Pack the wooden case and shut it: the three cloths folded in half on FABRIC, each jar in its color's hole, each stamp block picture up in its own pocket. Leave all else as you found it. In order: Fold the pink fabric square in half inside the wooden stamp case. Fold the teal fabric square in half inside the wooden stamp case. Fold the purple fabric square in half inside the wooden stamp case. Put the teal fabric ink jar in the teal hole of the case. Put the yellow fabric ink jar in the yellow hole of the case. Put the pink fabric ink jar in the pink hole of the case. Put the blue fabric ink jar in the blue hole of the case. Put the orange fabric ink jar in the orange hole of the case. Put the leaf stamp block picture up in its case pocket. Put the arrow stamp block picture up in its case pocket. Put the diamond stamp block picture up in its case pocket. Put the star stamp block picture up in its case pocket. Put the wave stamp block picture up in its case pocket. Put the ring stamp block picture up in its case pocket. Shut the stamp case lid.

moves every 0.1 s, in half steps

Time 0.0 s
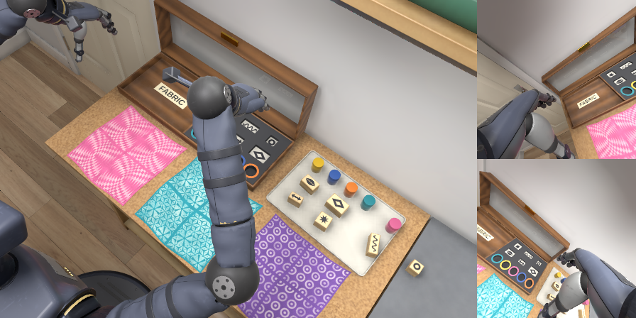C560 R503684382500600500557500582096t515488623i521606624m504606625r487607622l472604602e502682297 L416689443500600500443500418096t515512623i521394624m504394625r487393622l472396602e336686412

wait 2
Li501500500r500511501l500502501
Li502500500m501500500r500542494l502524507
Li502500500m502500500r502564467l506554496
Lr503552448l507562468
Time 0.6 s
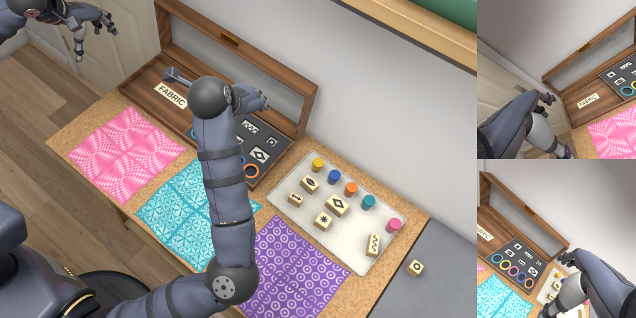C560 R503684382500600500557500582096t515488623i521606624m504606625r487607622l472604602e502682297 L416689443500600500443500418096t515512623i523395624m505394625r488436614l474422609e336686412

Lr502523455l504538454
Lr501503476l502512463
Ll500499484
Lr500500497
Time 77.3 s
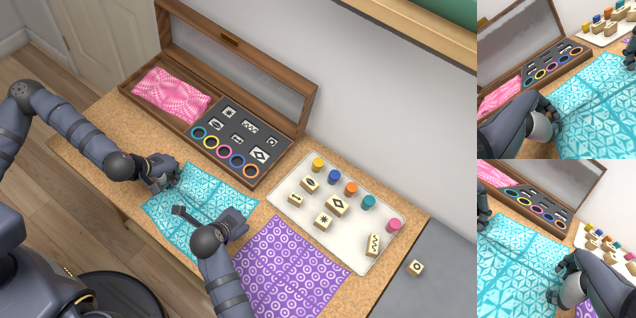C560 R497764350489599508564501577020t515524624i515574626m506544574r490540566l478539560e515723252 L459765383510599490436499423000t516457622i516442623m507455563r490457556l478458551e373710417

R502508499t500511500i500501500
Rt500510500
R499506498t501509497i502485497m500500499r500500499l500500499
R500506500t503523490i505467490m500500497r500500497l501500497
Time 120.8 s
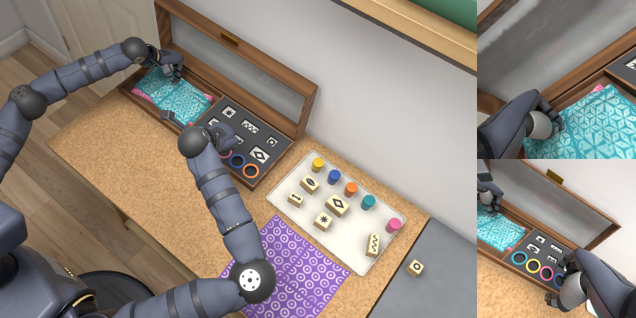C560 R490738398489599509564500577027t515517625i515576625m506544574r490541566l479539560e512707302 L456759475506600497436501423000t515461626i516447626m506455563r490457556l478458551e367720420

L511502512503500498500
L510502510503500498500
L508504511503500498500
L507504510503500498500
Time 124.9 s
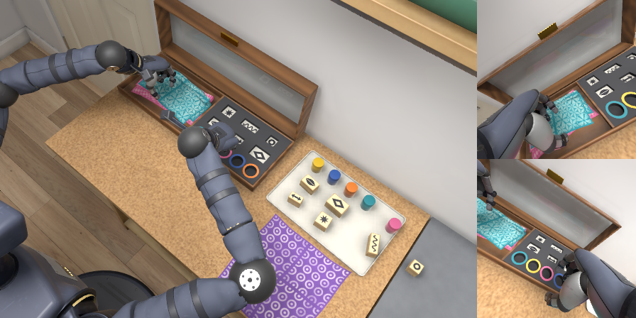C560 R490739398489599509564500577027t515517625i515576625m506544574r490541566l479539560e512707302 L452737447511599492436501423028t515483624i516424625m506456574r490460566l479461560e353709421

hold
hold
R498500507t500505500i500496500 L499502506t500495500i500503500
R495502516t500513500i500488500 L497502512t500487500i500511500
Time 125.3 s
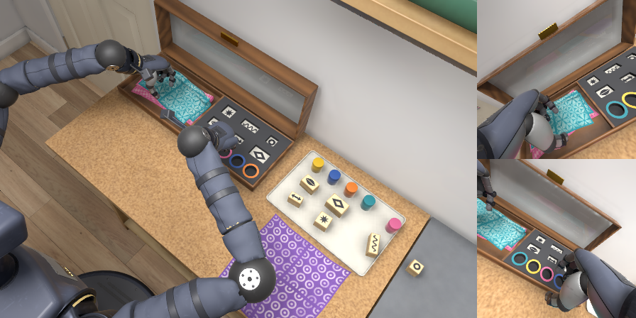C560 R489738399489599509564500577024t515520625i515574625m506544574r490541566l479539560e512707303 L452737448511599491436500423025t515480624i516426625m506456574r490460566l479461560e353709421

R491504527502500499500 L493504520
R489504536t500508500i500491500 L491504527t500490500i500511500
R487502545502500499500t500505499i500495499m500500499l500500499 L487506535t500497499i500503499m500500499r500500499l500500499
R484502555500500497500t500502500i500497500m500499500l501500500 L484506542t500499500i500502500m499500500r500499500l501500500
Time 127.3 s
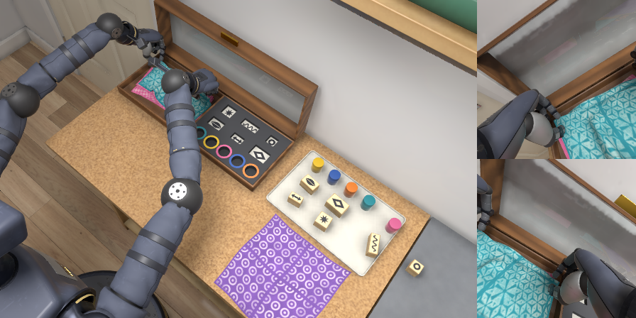C560 R477752457497599515565491576005t515533624i516561626m506544574r490540566l478539559e474715350 L441753490511599493436502423006t515468624i515439625m506456574r490460566l479461559e362719421

R502520519 L505520514
R503514513502500499500 L502514509503500500500
L501506504
hold
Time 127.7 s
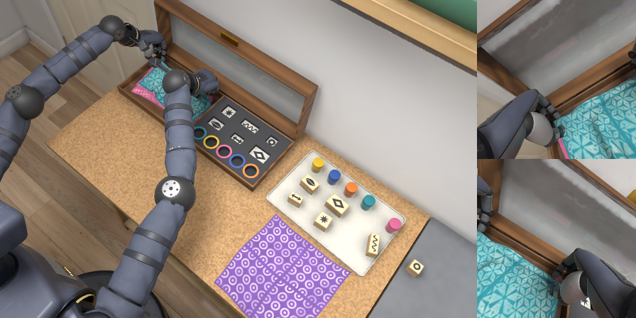C560 R477755459497599515565490576005t515533624i516561626m506544574r490540566l478539559e469717352 L441756492511599494436503423006t515468624i515439625m506456574r490460566l479461559e365721421

hold
hold
R500500500
hold
L500500500502500499500
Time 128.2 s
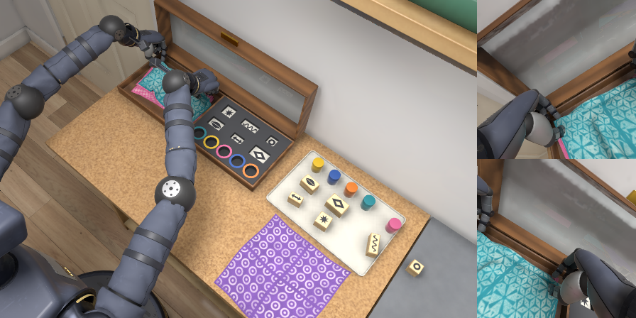C560 R478755459498599516565490575005t515533624i516561626m506544574r490540566l478539559e469717352 L442756492511599494436503423006t515468624i515439625m506456574r490460566l479461559e365721421

R499500498 L501498502505498496500
R499500498498500501500 L502500503504498495500
R499500498 L504500502505500494500
R496502498500500503500 L502500503506500495500
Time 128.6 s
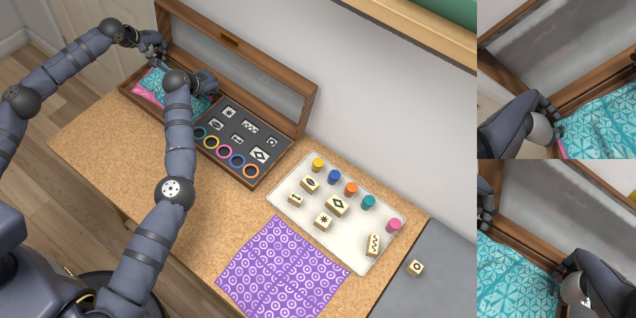C560 R477755459497599515565491576005t515533624i516561626m506544574r490540566l478539559e469717352 L442756493515599498437508423006t515468624i515439625m506456574r490460566l479461559e362722421

R498502497500500503500 L502500503506498495500
L504500502506498495500
R499500498498498501500 L505500504506498495500
R499506498 L502504503505500496500
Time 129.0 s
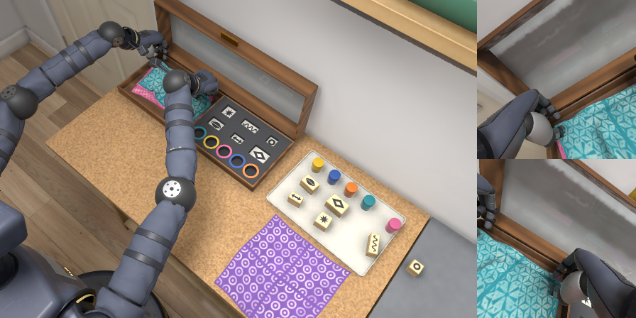C560 R477756459495599514564492576005t515533624i516561626m506544574r490540566l478539559e470717352 L443756494518598503438514423006t515468624i515439625m506456574r490460566l479461559e359723422

R498512497498500501500 L502508503503500498500
R500518497 L501514502503500498500
R500520500 L502516499
R500518500 L500516500
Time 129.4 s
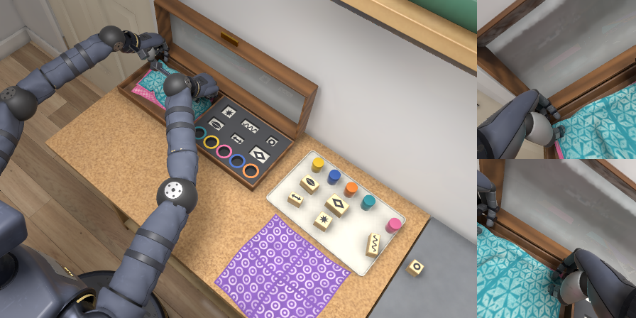C560 R477759458495599514565493576005t515533624i516561626m506544574r490540566l478539559e470719352 L443759494519598505438516423006t515468624i515439625m506456574r490460566l479461559e358725422

R500514500 L500512500
R502510499 L500506500
hold
R500500500
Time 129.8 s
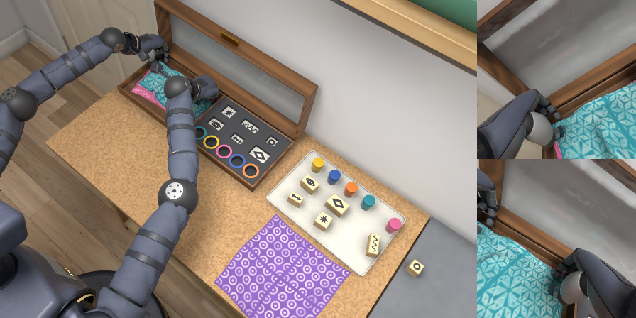C560 R477761458495599514565493576005t515533624i516561626m506544574r490540566l478539559e471720352 L443760494519598505438516423006t515468624i515439625m506456574r490460566l479461559e358725422

hold
Rt500504500i500496500 Lt500496500i500503500
Rt500505500i500495500 Li500504500
Rt500505500i501494500 Lt500496500
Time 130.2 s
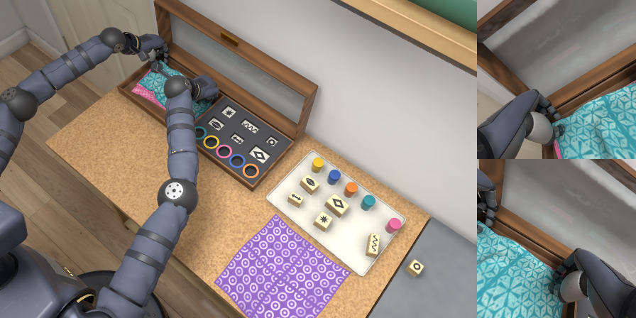C560 R477761458495599514565493576000t515536624i516558626m506544574r490540566l478539559e471720352 L443760494519598505438516423001t515465624i516442625m506456574r490460566l479461559e358725422

Rt500505500i501494500 Lt500496500i501504500
Rt500504500i501494500 Lt500496500i501504500
Rt500504500i501494499 Lt500496500i501504500
Rt500505500i501493498 Lt500496500i500504500
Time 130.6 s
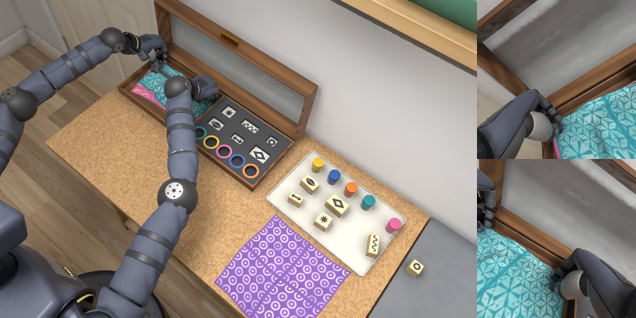C560 R477761458495599514565493576000t515539625i517553626m506544574r490540566l478539559e471720352 L443760494519598505438516423000t515461624i517446626m506456574r490460566l479461559e358725422

Rt500507499 Lt500496500i500504500
Rt500505499i500496499 Lt500495500i501505499
Rt501509497i501491497m500500499r500500499l500500499 Lt500494499i501506498
Rt501514495i502485495m500500497r500500497l501500497 Lt500494500i501504499
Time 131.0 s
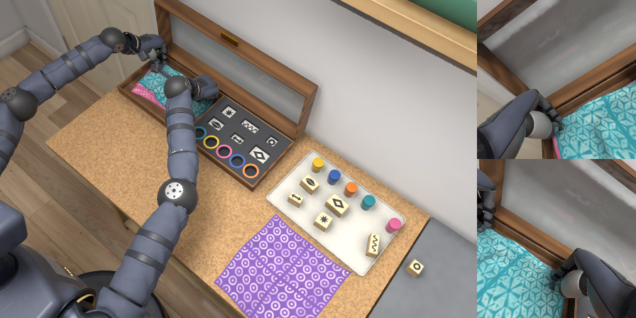C560 R477761458495599514565493576000t515539625i516553626m506544574r490540565l478539559e471720352 L443760494519598505438516423000t515460625i517447626m506456574r490460566l479461559e358725422

Rt502516494i503483494 Lt501493498i501507498
Rm500500497r500500497 Lt501488495i502512496m500500497r500500498l500500498
Rm500500497r500500497l501501498 Lt502482494i503518493r500500497l501500497
Rm500500497l501501498 Lm500500497
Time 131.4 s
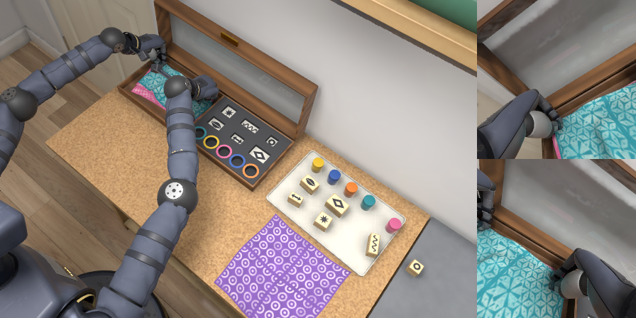C560 R477761458495599514565493576000t515538625i517552626m506544570r490540561l479540556e471720352 L443760494519598505438516423000t514458625i517449625m506456571r490460563l479461557e358725422

Rm500500497r500500497l500500498 Lt502484495m500500497r500500497l501499497
Rm500500497r500500497l500500498 Lm500500497r500500497
Rm500500497l500500498 Lm500500497l500500498
Rm500500497r500501498l500501498 Lm500500497r500500497l500500498
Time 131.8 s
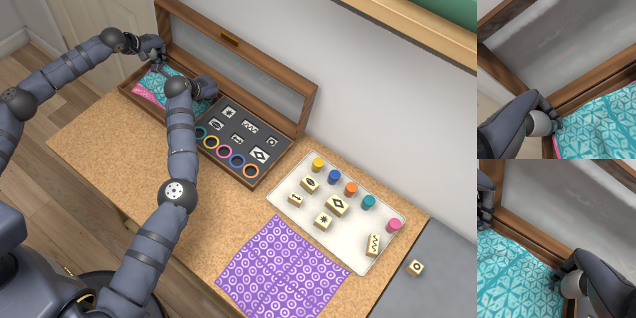C560 R477761458495599514565493576000t515538625i517552626m507544566r490540559l479540553e471720352 L443760494519598505438516423000t513457625i517449626m506456568r490460561l479460555e358725422

Rm500500497r500501498 Lm500500497l500500498
Rl500501499 Lm500500497r500499497l500499498
Rm500501498r499501499l500501499 Lm500500497l500499498
hold
Rr499501499 Lm500499498r499499499l500499499
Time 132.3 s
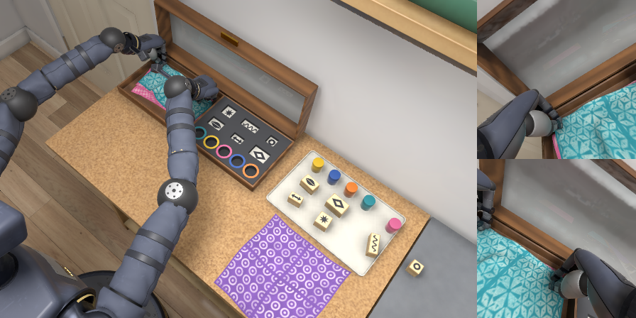C560 R477761458495599514565493576000t515538625i517552626m507545563r490542557l478542551e471720352 L443760494519598505438516423000t513457625i517449626m506456563r490459557l478459552e358725422

Rr500502499 Ll500499499
Lr499499499
Lr500498499
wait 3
Lt503487496i502514495m500500501r500500501l500500501
Lt502499498i500502498m500501505r500501502
Lt502512499i499487501m500501509r500501505l501502505
Lt501516499i498484500m500499508r500502505l501503507
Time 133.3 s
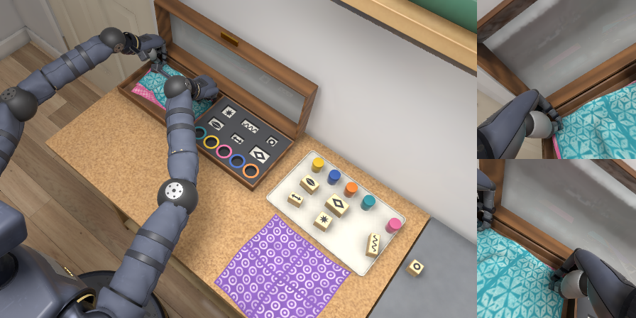C560 R477761458495599514565493576000t515538625i517552626m507545563r490543556l478542551e471720352 L443760494519598505438516423000t514460625i516447625m506456567r490458558l478459553e358725422

Lt501514500m500500503r500501504
Lm500500502l500501504
L500500500r500500502
Li499495500m500500502r500500502
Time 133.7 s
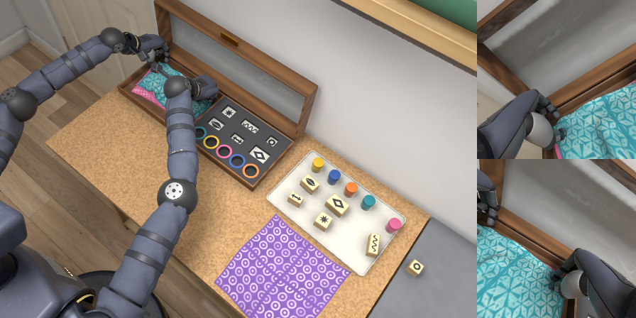C560 R477761458495599514565493576000t515538625i517552626m507545563r490543556l478542551e471720352 L443760494519598505438516423012t515474625i515436625m507456573r490459563l478461559e358725422

Li500494500r500500502
Li500493501m500500501r500500502
Lm500501501
Li499492502r500501501
Lr500501501
Li498492501
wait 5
Li499493501
hold
hold
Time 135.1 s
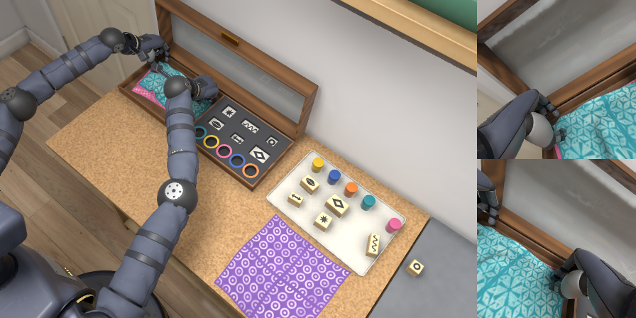C560 R477761458495599514565493576000t515538625i517552626m507545563r490543556l478542551e471720352 L443760494519598505438516423015t515474625i515432626m507457574r490460566l478461559e358725422

L501504502498500501500i499494500
L501506502497500502500
L503508500497500502500
L502510499495500504500
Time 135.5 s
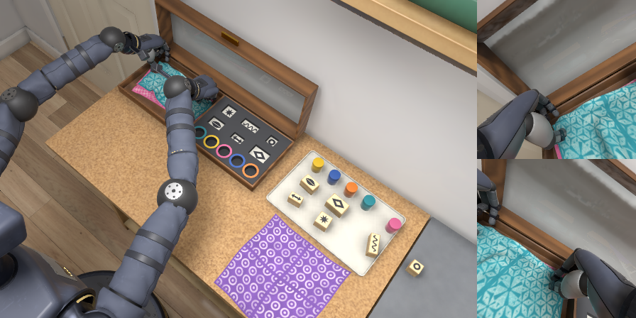C560 R477761458495599514565493576000t515538625i517552626m507545563r490543556l478542551e471720352 L443760494519598504438515423015t515474625i515432625m507457574r490460566l478461559e359725422

hold
L503510500495502504500
L503512500
L503512500495500504500i500495501
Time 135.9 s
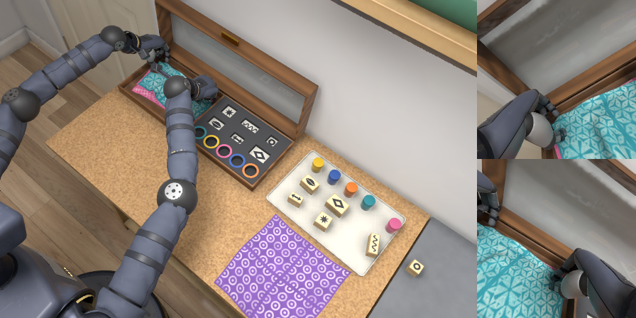C560 R476761458495599514565493576000t515538625i517552626m507545563r490543556l478542551e471720352 L443760494518598501438512423015t515474625i515432625m507457574r490460566l478461559e360725422

hold
hold
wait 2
Lt500494500i500502501
Li500503501
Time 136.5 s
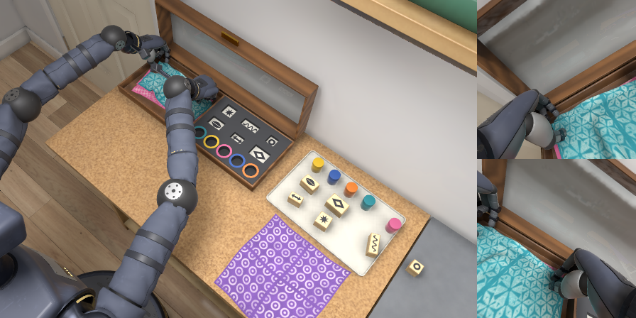C560 R476761458495599514565493576000t515538625i517552626m507545563r490543556l478542551e471720352 L443761494517599500438511423013t515473625i515433625m507457574r490460566l478461559e361725422

Li500505500
Lt500495500i501507500
Lt500495500i501507500
Lt500495500i501506500
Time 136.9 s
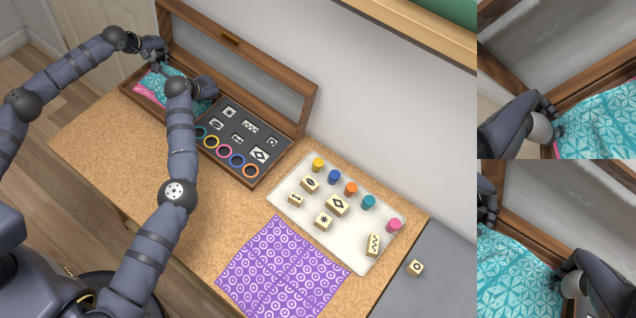C560 R477761458495599514565493576000t515538625i517552626m507545563r490543556l478542551e471720352 L443761494516599500438510423005t515467625i516439626m507457574r490460566l478461559e362725422

Lt500495500i501507500
Lt500494500i501507500
Lt500494500i501508499
Lt500493500i501508498
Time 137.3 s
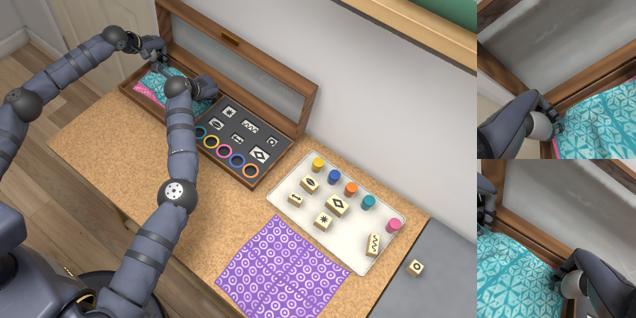C560 R477761458495599514565493576000t515538625i517552626m507545563r490543556l478542551e471720352 L443761494516599500438510423000t516463626i517446626m507457574r490460566l478461559e362725422

Lt499493499i500505499
Lt500489496i501509497m500500499r500500499
Lt501484494i502514495m500500497r500500497l501499498
Lt501482493i503517494
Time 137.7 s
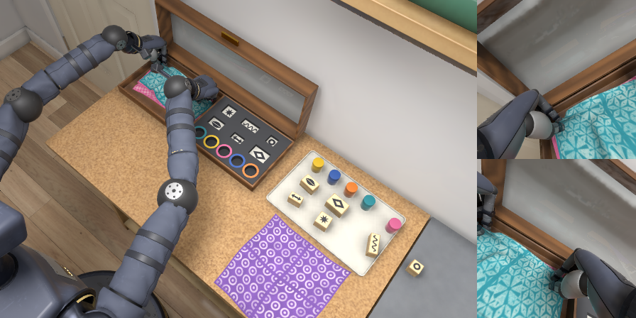C560 R477761458495599514565493576000t515538625i517552626m507545563r490543556l478542551e471720352 L444761494516599499438510423000t515463626i517448626m507457573r490460565l479461559e362725422

Lm500500497r500500497l501499497
Lt501480494m500500497r500500497
Lm500500497l500500498
Lm500500497r500500497l500500498
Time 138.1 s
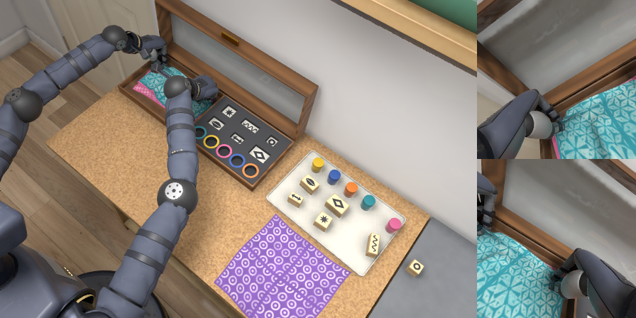C560 R477761458495599514565493576000t515538625i517552626m507545563r490543556l478542551e471720352 L443761494516599500438510423000t516462626i518448626m507457568r490460561l479460555e362725422

Lm500500497l500500498
Lm500500497r500499497l500499498
Lm500500497l500499498
Lm500500497r500499498l500499498
Lm500499498l500499498
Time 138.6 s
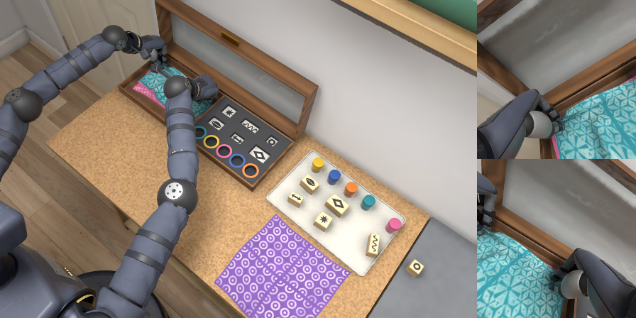C560 R477761458495599514565493576000t515538625i517552626m507545563r490543556l478542551e471720352 L443761494516599500438510423000t516462626i518448626m507456564r490459557l478459552e362725422

Lr499499499
Lm500499499r499499499
hold
Lr500499499
hold
Lr500499499
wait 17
R500500500
R500496500 L499500498
R499490498 L498494497
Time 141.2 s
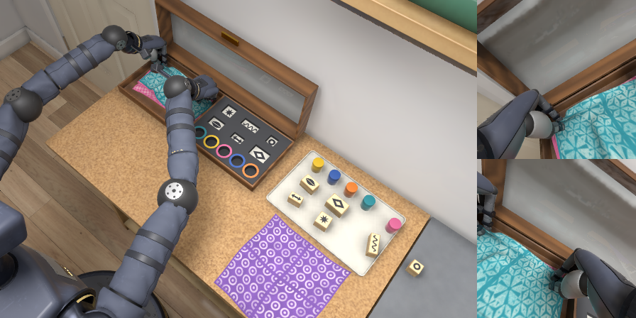C560 R477761458495599514565493576000t515538625i517552626m507545563r490543556l478542551e471719352 L443761494516599499438510423000t516462626i518448626m507455563r490457556l478458551e361725422

R498484497 L496488495498500501500
R496480495498500501500 L494480495
R498478494 L495476494500502503500
R496478495 L495476494500502503500
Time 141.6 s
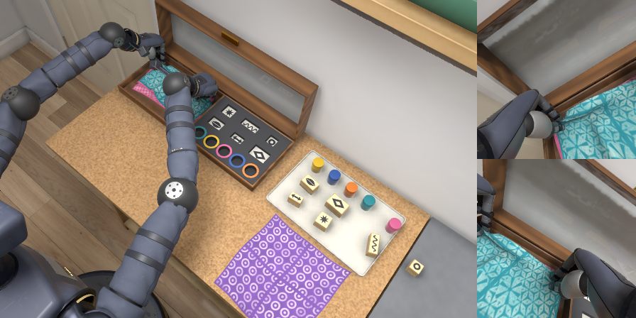C560 R476758457494599513565494576000t515538625i517552626m507545563r490543556l478542551e471717352 L442758493515599499437509423000t516462626i518448626m507455563r490457556l478458551e360723422

R498480497 L495476494497500502500e498482497
R498480497498500501500 L492476493497500502500e497480500
R496480495 L495478494e497484500
R496480495 L495480494
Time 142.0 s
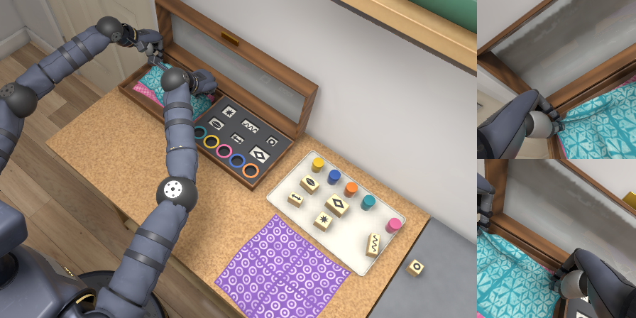C560 R475753457494599512565494576000t515538625i517552626m507545563r490543556l478542551e471715351 L441753491514599497437507423000t516462626i518448626m507455563r490457556l478458551e360720422

R499484496 L496484495498500501500
R500488497497500500500 L498488497
L500494497
R499498498500500500500
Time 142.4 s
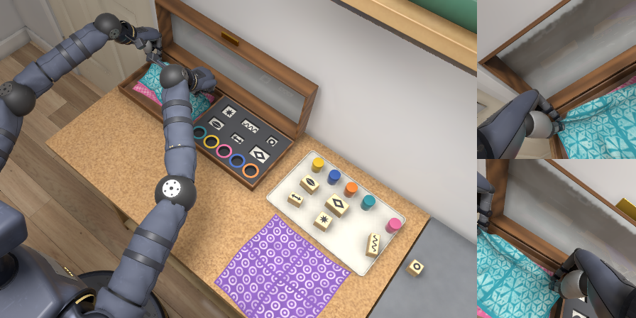C560 R475750456494599511565495576000t515538625i517552626m507545563r490543556l478542551e470714351 L441750490513599497437506423000t516462626i518448626m507455563r490457556l478458551e359718422

R499500498
hold
L499498498
R499496498 L498494497498500501500
